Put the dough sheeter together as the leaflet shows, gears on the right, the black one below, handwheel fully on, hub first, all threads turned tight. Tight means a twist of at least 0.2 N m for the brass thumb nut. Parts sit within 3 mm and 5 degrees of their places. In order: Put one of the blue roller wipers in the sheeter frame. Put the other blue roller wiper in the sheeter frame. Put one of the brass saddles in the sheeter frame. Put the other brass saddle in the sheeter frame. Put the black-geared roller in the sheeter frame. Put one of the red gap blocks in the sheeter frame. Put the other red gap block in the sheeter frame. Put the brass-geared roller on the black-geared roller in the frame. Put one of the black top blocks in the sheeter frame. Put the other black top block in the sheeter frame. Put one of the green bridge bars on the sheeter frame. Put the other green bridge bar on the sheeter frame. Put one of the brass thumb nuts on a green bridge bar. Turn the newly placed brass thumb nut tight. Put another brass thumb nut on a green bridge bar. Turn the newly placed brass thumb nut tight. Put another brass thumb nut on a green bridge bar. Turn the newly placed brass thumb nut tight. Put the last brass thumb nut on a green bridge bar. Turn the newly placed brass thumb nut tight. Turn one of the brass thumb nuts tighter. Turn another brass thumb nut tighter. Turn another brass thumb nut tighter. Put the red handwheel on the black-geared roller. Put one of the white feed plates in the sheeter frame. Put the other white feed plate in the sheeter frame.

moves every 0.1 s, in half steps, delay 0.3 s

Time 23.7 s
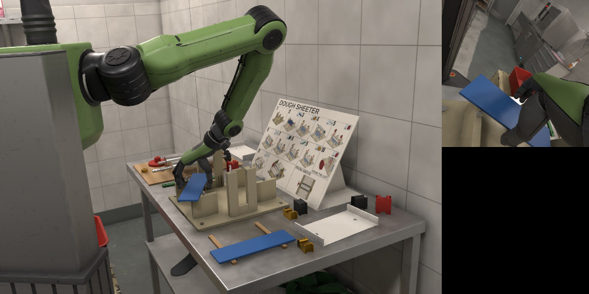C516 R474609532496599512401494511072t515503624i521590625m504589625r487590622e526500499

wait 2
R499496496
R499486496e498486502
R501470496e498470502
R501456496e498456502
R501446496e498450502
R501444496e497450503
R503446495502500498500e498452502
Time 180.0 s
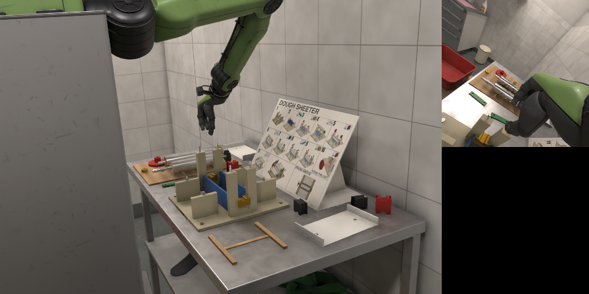C516 R485576570495599511457487589035t515522624i521571626m504571625r487572621e526479499

hold
B500500505
B500500516
B500500524
R496500501 B500500520
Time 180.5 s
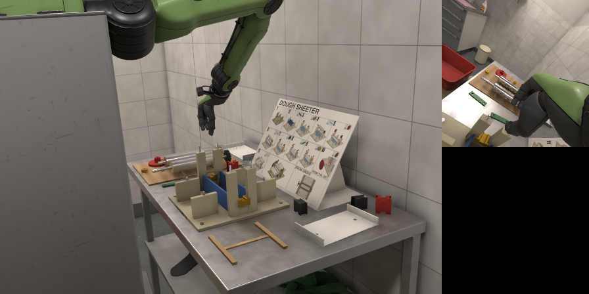C516 R485576570495599511457487589035t515522624i521571626m504571625r487572621e525479500

B503500509
B513500503
B527500504
B541500508
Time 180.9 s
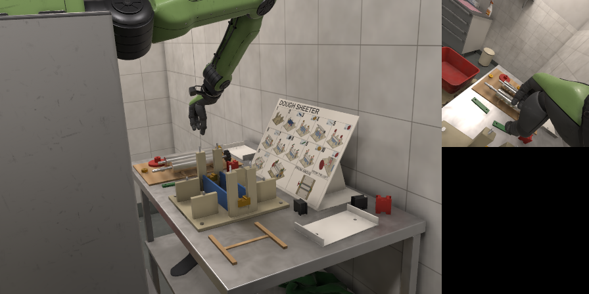C516 R476576573494599511452488587035t515522624i521571626m504571625r487572621e521479505

B551500511
B557501514
B558501514
B553501511
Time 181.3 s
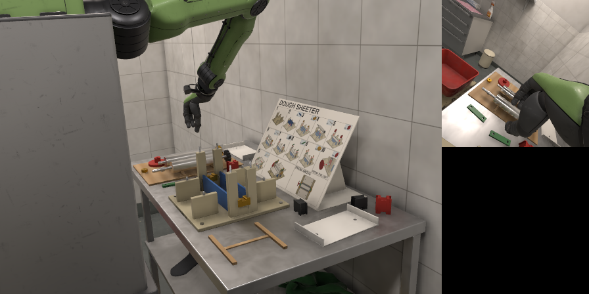C516 R469575586494599511451487586035t515522624i521571626m504571625r487572621e513479522

B545500508
B533500506
R505496493 B519500505
hold
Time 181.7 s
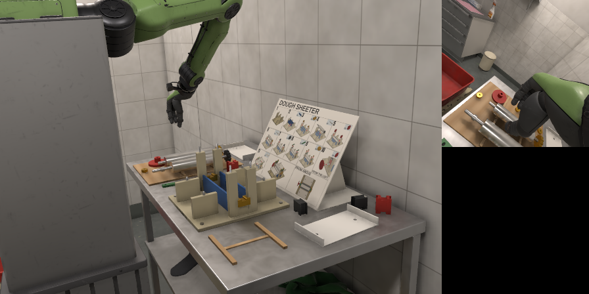C516 R453576609494599510448488584035t515522624i521571626m504571625r487572621e502479542

hold
hold
hold
hold
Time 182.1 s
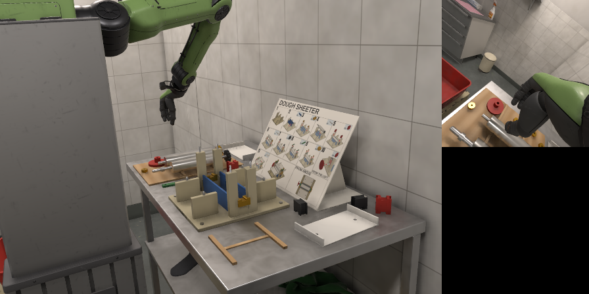C516 R447576619494599510446488583035t515522624i521571626m504571625r487572621e497479552

hold
hold
hold
R518504498496504501500t500498500i500503499m500503500r500502500
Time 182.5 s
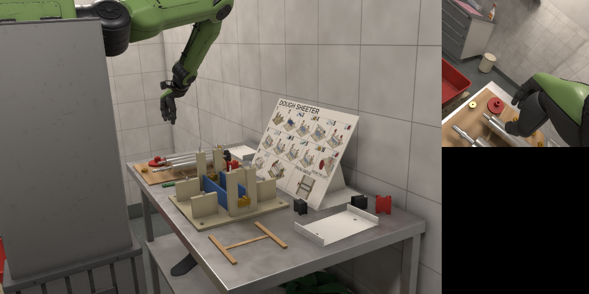C516 R448576618493599511446487583035t515522624i521571626m504571625r487572621e497479552

R536514507492506502500t500493500i500507499m500507500r500507500
R552522512488510501500
R562524511486512501500i500504500
R559520508488512501500
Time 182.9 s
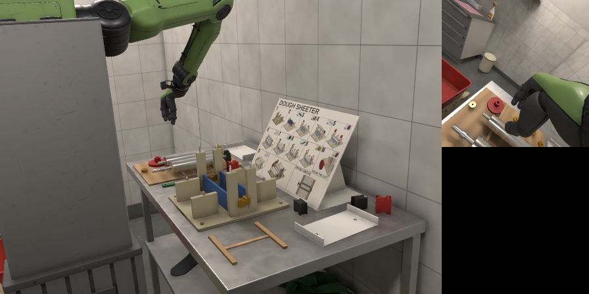C516 R450577618493599509448489585037t515521624i521573625m504573625r487573621e497480552

R552516503490510502500
R539510502492506502500
R529506500494504499500
R514502499
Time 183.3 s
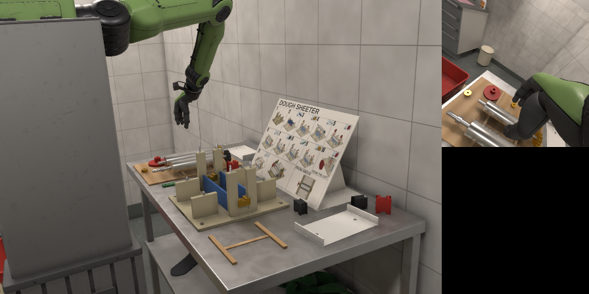C516 R461582620493600501455496589048t515515624i521578625m504578625r487579621e497481553

hold
hold
hold
R501498496
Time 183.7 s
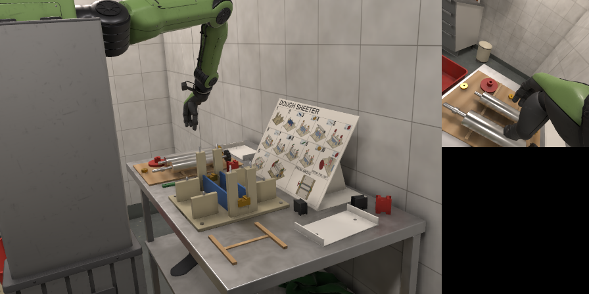C516 R467584621492600496458500591048t515515624i521578625m504578625r487579621e497483553

R501500496
R501508496e500508500
R501520496e500522500
R502536498e498534502
R500548498e497542503
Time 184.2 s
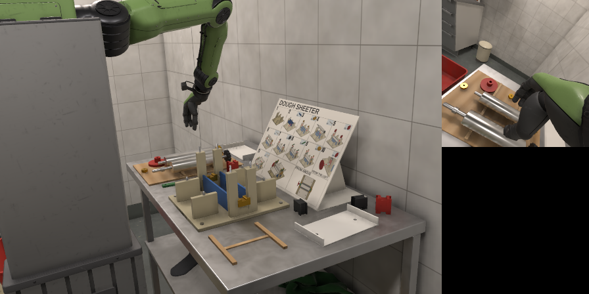C516 R467584621492600496458500591048t515515624i521578625m504578625r487579621e496483553

R500554498e495544505
R500552500500500502500e497542503
R500546500e498542502
R500544500e498542500
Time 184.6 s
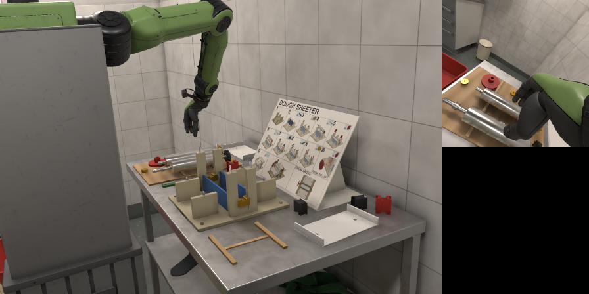C516 R467591621493600496458500591048t515515624i521578625m504578625r487579621e496490553

R500546500e498542500
R500542500e500542500
R500530500e502538498
hold
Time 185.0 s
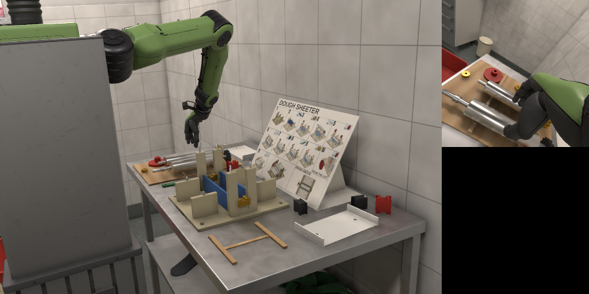C516 R467602620493600496458501591048t515515624i521578625m504578625r487579621e496500554

hold
hold
hold
hold
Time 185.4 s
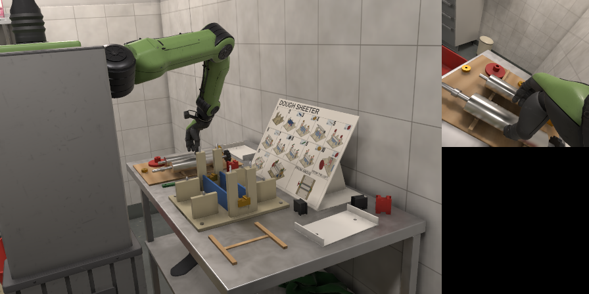C516 R467609621492600496458500591048t515515624i521578625m504578625r487579621e497507553

R500498498
R500496500
hold
R500498498
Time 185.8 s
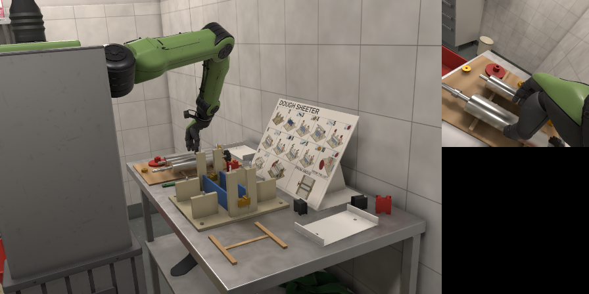C516 R467608621492600496458500591048t515515624i521578625m504578625r487579621e497507553

hold
hold
hold
hold
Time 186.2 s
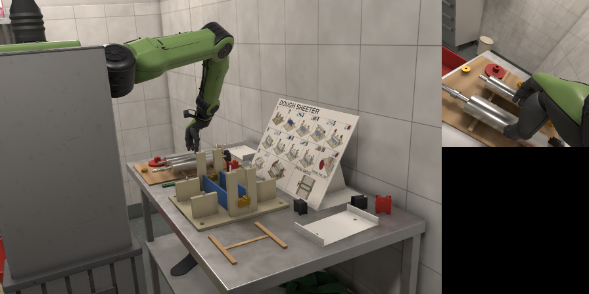C516 R467608621492600496458500591048t515515624i521578625m504578625r487579621e496507554

R501502496
R501514496e498514502
R501532496e498530502
R500546498e497540503
R500552498e495544505
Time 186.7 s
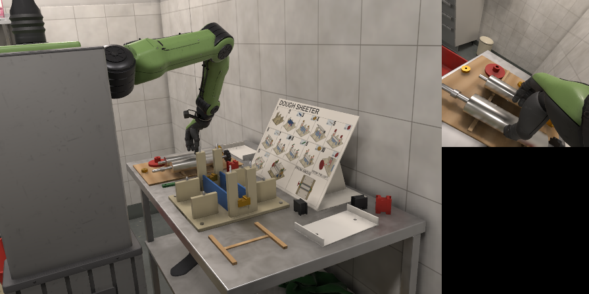C516 R467609621492600496458500591048t515515624i521578625m504578625r487579621e496509554

R500550498e497542503
R500542500e498542500
R500528500e500536500
R502512500
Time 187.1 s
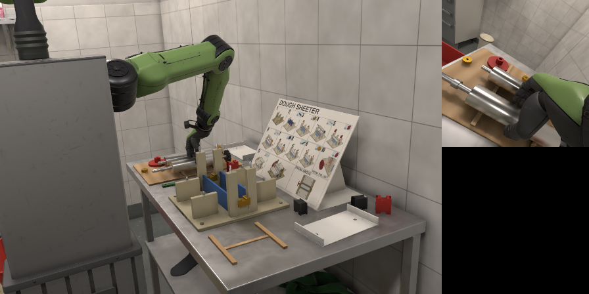C516 R467619621493600496458501591048t515515624i521578625m504578625r487579621e496516554

hold
hold
hold
hold
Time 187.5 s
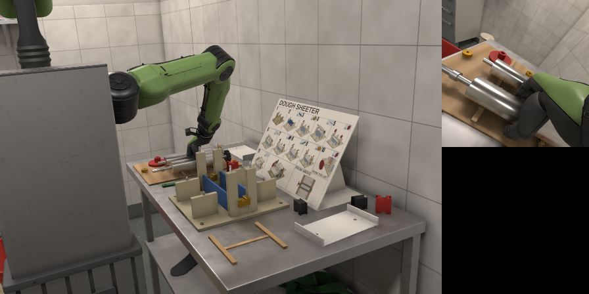C516 R467624622492600496458500591048t515515624i521578625m504578625r487579621e496523554

Rt500506500i500495500m500495500r500495500
hold
Rt500506500m500495500r500495500
Rt500504500i500496500m500495500r500495500
Rt500504500i500496500m500495500r500495500
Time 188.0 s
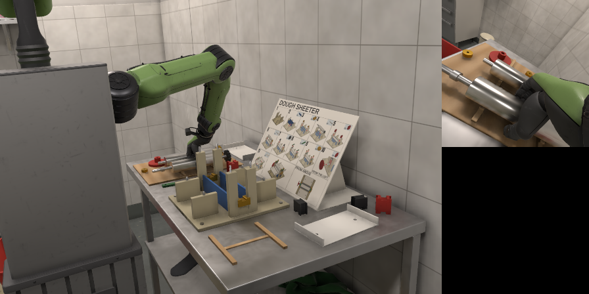C516 R467624621492600496458500591043t515518624i521576625m504576625r487576621e496523554

Rt500499500i500496500m500495500r500495500
Ri500496500m500498500r500501500
Rt501510498r500499500
Rt502525493i500490497m500496498r500497499
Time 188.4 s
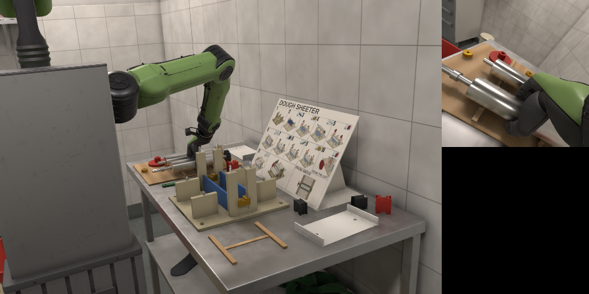C516 R467624621492600496458500591034t515522625i521571625m504570625r487571621e496523554

Rt503536487i499483494m500491496r501495499
Rt503535487i499481494m500490496r501494499
Ri499480494m501489496
hold
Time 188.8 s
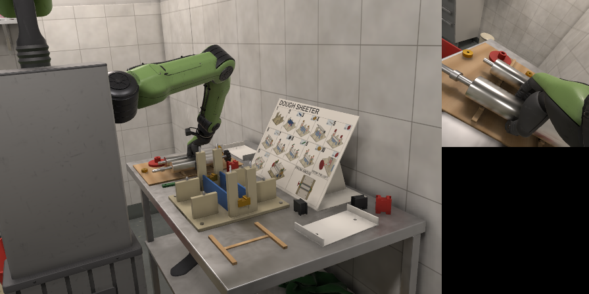C516 R467624621492600496458500591030t515525624i521569625m504569625r487570621e496523554

Rr500494498
hold
R500494498
R500488498e497492503
R500478498e497480503
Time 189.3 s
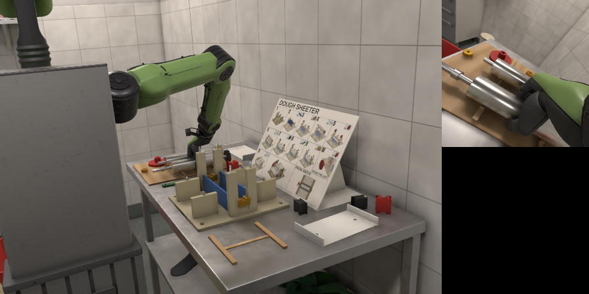C516 R467624621492600496458500591028t515526624i520569625m504568625r488570621e496523554

R500466498e497468503
R499456496e498462502
R499442496e500456500
R499434496e500454500
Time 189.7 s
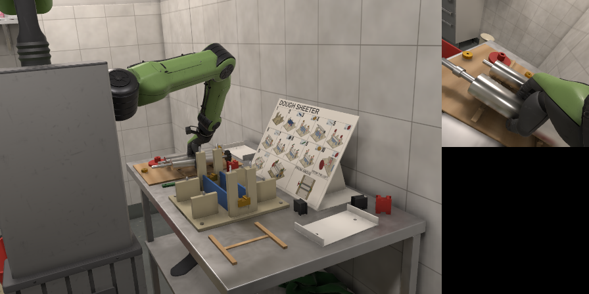C516 R467621621492600496458500591027t516526624i520569625m504568625r487570621e496520554

R501436496502502498500e498454500
R500444492e498454502
R500446490e497454503
R500446492e497454503
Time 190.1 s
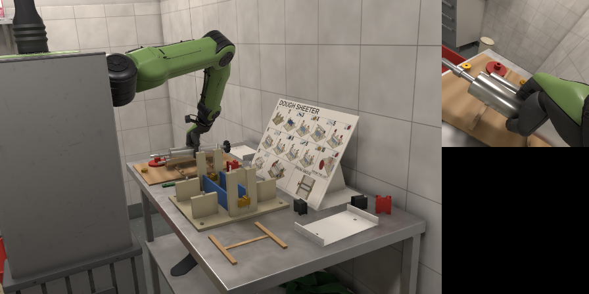C516 R467610622490599496457499590027t516527624i520569625m504568625r487570621e497510553

R502442491e497454503
R502442491e497454503
R500444492e497454503
R500444492e497454503
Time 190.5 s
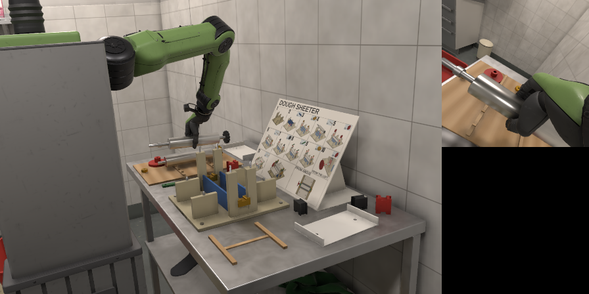C516 R467601622490599497458499591027t516527624i520569625m504568625r487570621e497503553

R500442492e497454503
R500444492e497454503
R500446492e497454503
R502444489e497454503
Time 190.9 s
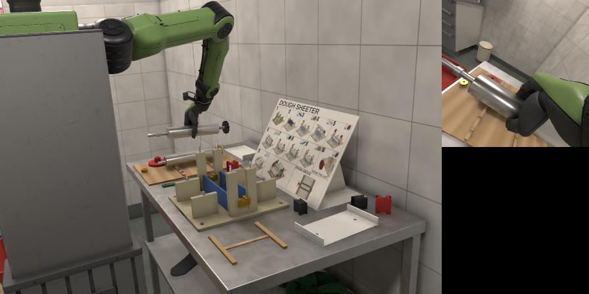C516 R467590622490599497457499590027t516527624i520569625m504568625r487570621e497490553

R502444491e497454503
R500448492t501532488i500480494e495454505
R500458492e493454506
R500470492e493470508
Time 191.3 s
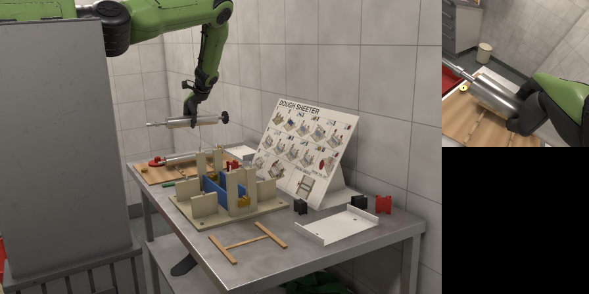C516 R467581622490599497457499591027t516527624i520569625m504568625r487570621e497483553

Re495488505
hold
hold
hold
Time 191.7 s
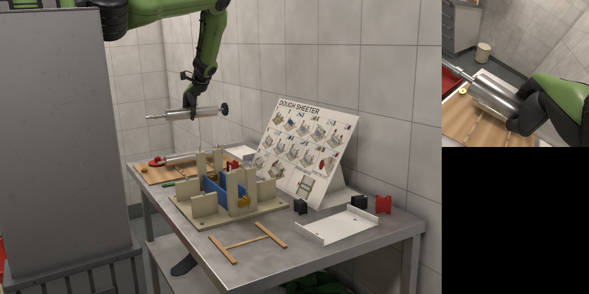C516 R467575621492600496458500591027t516526624i521569625m505568625r487570621e497474553

hold
R492498490504504499500
R486504481508510498500
R480510472510516500500e519518482
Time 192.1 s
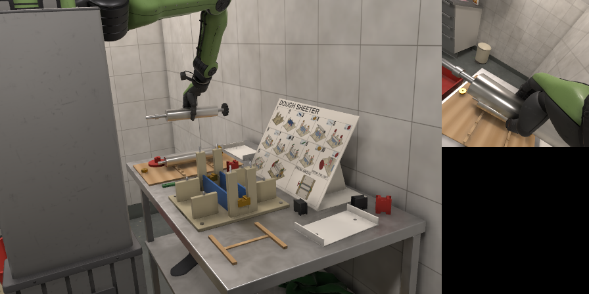C516 R467575621492600496458500591027t516526624i521569625m505568625r487570621e497474553

R476510466513518501500e525526474
R477508460513520501500e526532470
R477502458513520501500e526532468
R476498456513522501500e525538466
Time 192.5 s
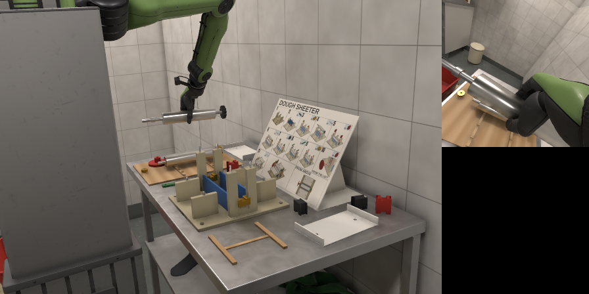C516 R464578618491600503467494594027t515526624i521569625m505568625r487570621e499476551

R476494456513522501500e525542464
R478490456511522502500e521544465
R481486457509522502500e519546463
R481484461508520500500e514544470
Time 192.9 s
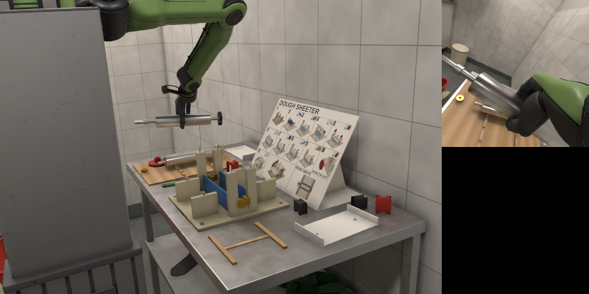C516 R459579610491599514482485597027t515527624i521568625m505568625r487570621e506483543

R484484465506516501500e509540476
R488486472504512501500e505528485
R493488479502510502500e503518493
R497492486e500504502
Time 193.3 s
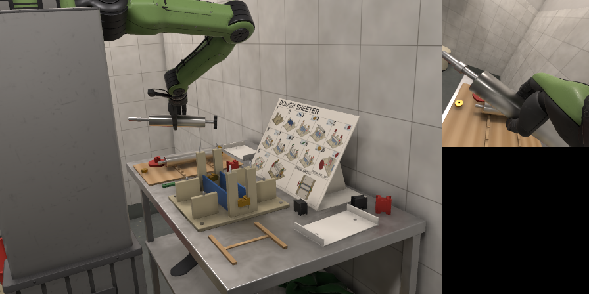C516 R455577602493597521498478598026t515527624i521567625m505568625r487570621e511494533

R500492492t501530488i500484494m499491497r501493498e500496508
Re498492509
R501494494t500524490i500490497r501491498e498492511
Rt499523491m501491497r501490497e499492513
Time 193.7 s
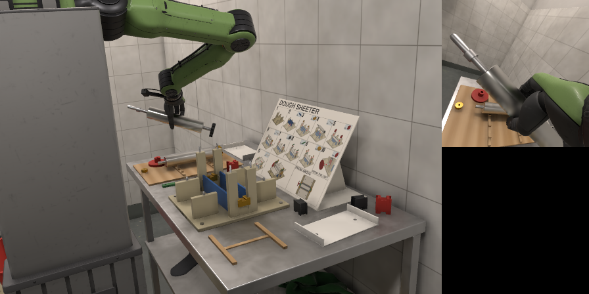C516 R453576599493597523504477597019t516531623i521563623m505566624r487569621e512500529

Re499490513
Re499490513
Re499490513 B500500492
Re499490513 B500500478
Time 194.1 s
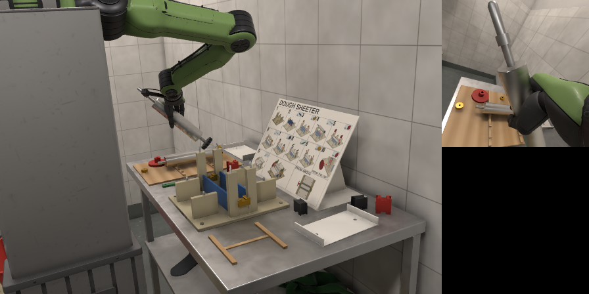C516 R453576599493597523504477597011t516534622i521557621m504563624r487570621e512501529

R505494493t499524491i500496499r501489497e499490515 B500500462
Re499490513 B500500450
Re498492511 B500500440
R502494491500500498500e501492512 B500500432
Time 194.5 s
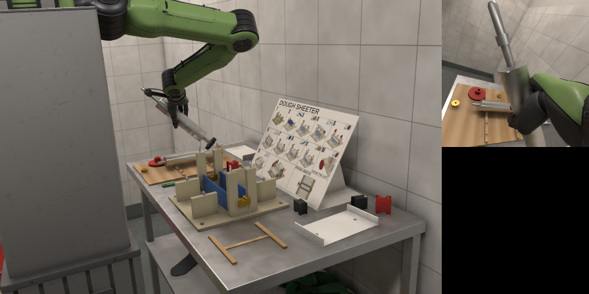C516 R458576598494597523508477597011t516534622i521557621m505562624r488570621e514500526

Re500492510 B500500428
R500494492e501492512 B500500429
Re500492510 B499500434
Re502494510 B500500441
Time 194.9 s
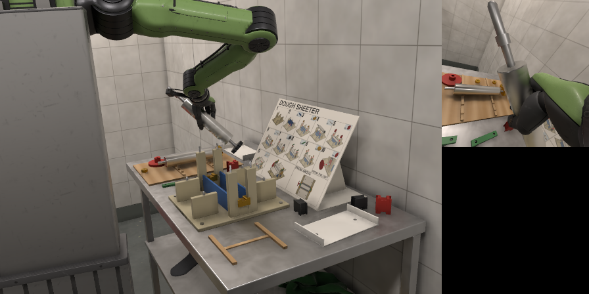C516 R484576585499597524526477594011t516534622i521557622m505562624r488570622e523500506

Re502494510 B500500452
R497494497i500496500r501488496e502492512 B500500465
R497494497500500498500e502492512 B500500480
R497492497e502492512
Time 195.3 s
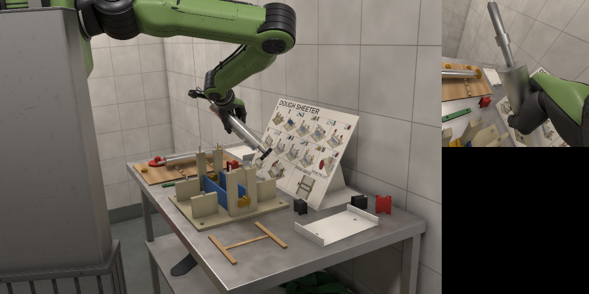C516 R508576565504597524545477586011t515534622i521557622m505562624r488570622e531500477

Re502492510
R497494495e502490512
Re502490510
Re502490510
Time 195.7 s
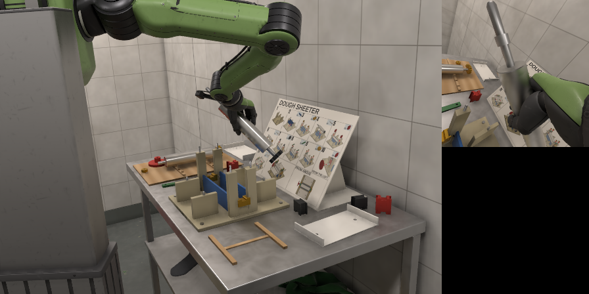C516 R512576562505597524548477584011t515534622i521558623m505562624r488569621e531500472

Re502490508
Re502490508
Re502490508
Re502490508
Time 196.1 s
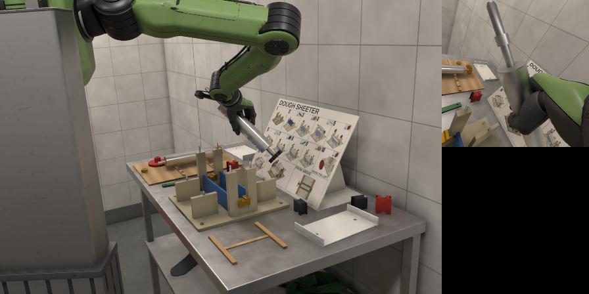C516 R511576562505597524548477584011t515534622i521558623m505562624r488569621e531500472

Re502490508
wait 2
R508496488494496491500
R517502482488494484500
R522506479486492481500t500523492r501488495
R524506477485490479500
R526504476485490477500
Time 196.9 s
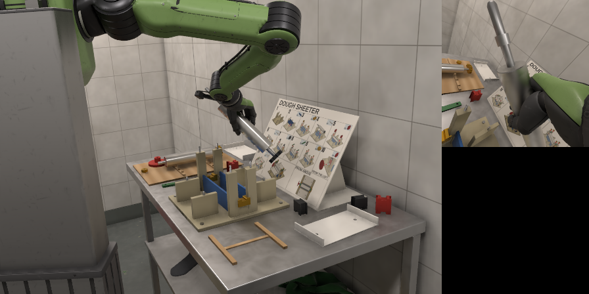C516 R512576561507597522547477585011t515534622i521558623m505562624r488569621e532499473

R524504479485490477500
R524502479483488477500
R522502479483488477500
R523502481485488479500
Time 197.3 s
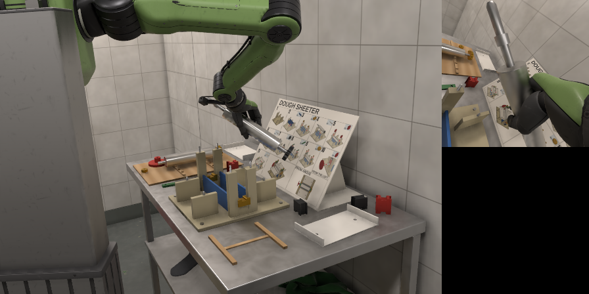C516 R519579557522597511536481591012t516534622i521558623m505562624r488569621e532493478

R521502481485488479500
R521500481485488479500
R519500484483488479500
R517500486484490481500e496476540
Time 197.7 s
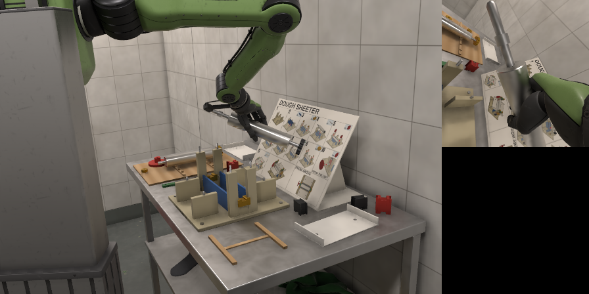C516 R524580554535594504526486596011t516534622i521558623m505562624r488569621e533489481

R516500488486490483500e496486529
R512498489488492484500t498523491i499496499e498488527
R508498490491494488500e497488525
hold
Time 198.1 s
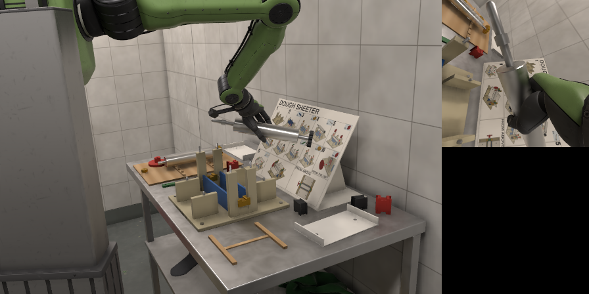C516 R530581551549587497516494599011t516534622i522558623m505562624r488569621e532485486

hold
R495496495
hold
hold
